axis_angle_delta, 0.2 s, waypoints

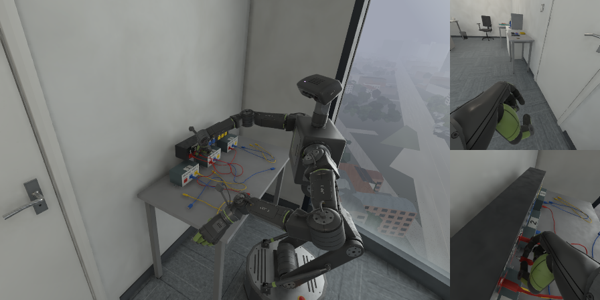R 638 -230 884, 43 -3 -90, -40 -91 -15, 1, tips 18 35 106, 20 55 108, 6 46 62, -10 43 55, -22 42 51. L 477 427 912, 60 -22 -77, -34 -94 0, 12, tips 17 -28 106, 18 -66 108, 7 -44 74, -10 -41 66, -21 -39 60. Base. Camera 310 1043 1609, 11 -88 -46, -99 -15 5

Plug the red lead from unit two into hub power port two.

right position: 0.6 -0.2 0.2; rotation: -0.01 -0.01 1.00 1.3; gripper: 0.0; thumb: 0.1 0.8 -0.4; index: 0.0 -0.8 -0.5; middle: 0.0 0.0 0.0; ring: 0.0 -0.1 0.0; little: 0.0 0.0 0.0
left position: 0.0 0.0 0.0; rotation: -0.92 0.39 -0.04 0.1; thumb: 0.0 0.0 0.0; index: 0.0 0.0 0.0; middle: 0.0 0.0 0.0; ring: 0.0 0.0 0.0; little: 0.0 0.0 0.0
base: 0.0 0.0 0.0
